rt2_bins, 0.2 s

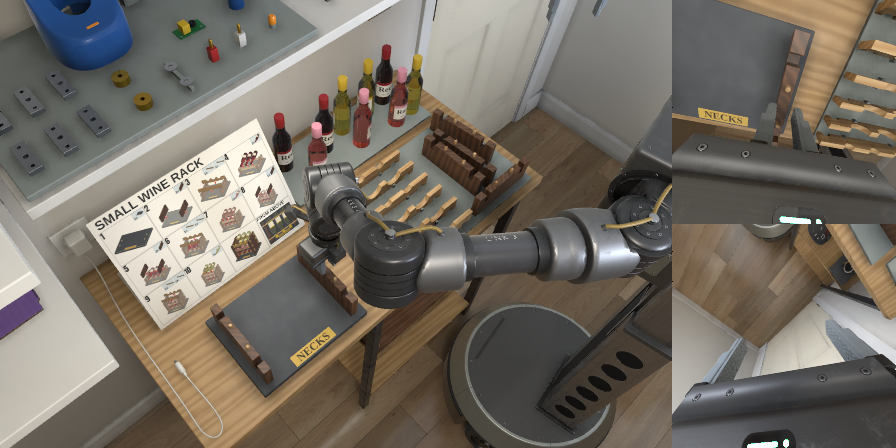R 431 -420 291, 0 0 -100, 68 74 0, 110. L 525 443 116, 0 0 -100, -17 -99 0, 22. Base. Camera 135 903 1216, 34 -42 -84, -78 -62 0

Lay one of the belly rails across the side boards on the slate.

0 128 128 128 128 128 128 0 130 119 141 128 128 141 204 128 128 128
